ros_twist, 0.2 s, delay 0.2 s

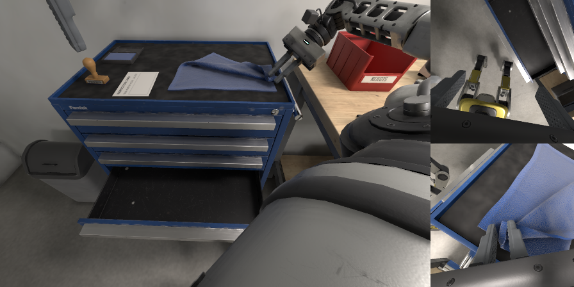R 353 -535 993, 31 64 -70, 94 -8 34, 18. L 340 -27 1197, 0 0 -100, 0 -100 0, 110. Camera 98 -54 1259, 49 -46 -74, -68 -73 0

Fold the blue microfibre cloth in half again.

right_twist: {linear: {x: -0.017, y: -0.029, z: 0.064}, angular: {x: 0.00, y: 0.00, z: 0.00}}
right_gripper: {position: 0.034}
left_twist: {linear: {x: 0.000, y: 0.000, z: 0.000}, angular: {x: 0.00, y: 0.00, z: 0.00}}
left_gripper: {position: 0.110}
